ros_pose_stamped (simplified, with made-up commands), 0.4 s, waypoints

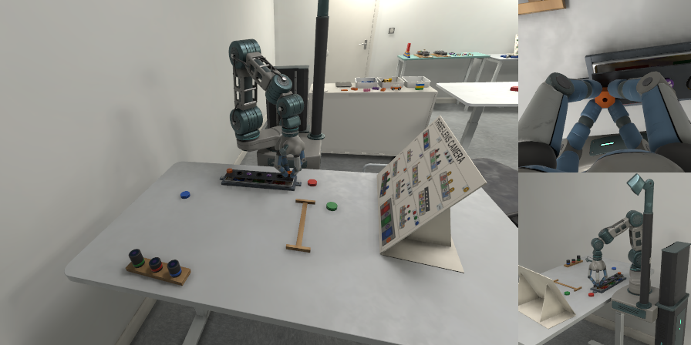R 331 80 59, 0 0 -100, -79 -61 0, 18, tips 0 -18 157, 19 0 156, 0 19 157, -19 0 157. Base. Camera 1165 189 568, -82 -23 -52, -23 97 -7
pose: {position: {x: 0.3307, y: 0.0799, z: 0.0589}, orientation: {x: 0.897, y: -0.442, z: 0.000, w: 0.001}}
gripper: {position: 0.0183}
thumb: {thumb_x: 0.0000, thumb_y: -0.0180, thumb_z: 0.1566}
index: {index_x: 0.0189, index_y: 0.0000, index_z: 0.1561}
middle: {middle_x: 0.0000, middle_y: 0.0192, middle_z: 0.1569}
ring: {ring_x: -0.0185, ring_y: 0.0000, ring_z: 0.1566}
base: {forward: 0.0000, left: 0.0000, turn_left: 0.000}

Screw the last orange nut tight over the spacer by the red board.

pose: {position: {x: 0.3308, y: 0.0800, z: 0.0549}, orientation: {x: 0.872, y: -0.489, z: 0.002, w: -0.003}}
gripper: {position: 0.0037}
thumb: {thumb_x: 0.0000, thumb_y: -0.0044, thumb_z: 0.1500}
index: {index_x: 0.0010, index_y: 0.0000, index_z: 0.1465}
middle: {middle_x: 0.0000, middle_y: -0.0025, middle_z: 0.1451}
ring: {ring_x: 0.0017, ring_y: 0.0000, ring_z: 0.1456}
